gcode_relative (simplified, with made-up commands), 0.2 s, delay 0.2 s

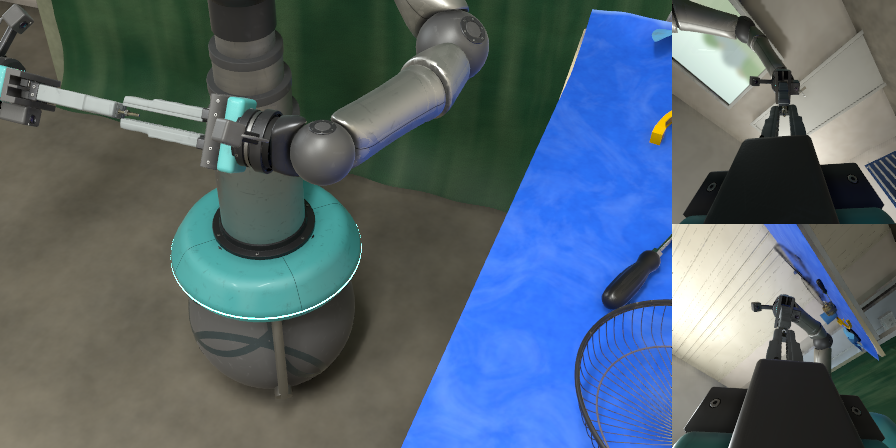R 418 44 209, 0 100 0, -75 0 -66, 6. L 418 75 210, 2 -100 -1, 58 2 -81, 13. Camera 1119 605 823, -68 -28 -68, -36 93 -2

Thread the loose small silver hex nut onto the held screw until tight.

T1 G91 G1 X0.0 Y0.0 Z0.0 A0.0 B0.0 C0.0 S0.0
T2 G91 G1 X0.0 Y0.0 Z0.0 A0.0 B0.0 C0.0 S0.3
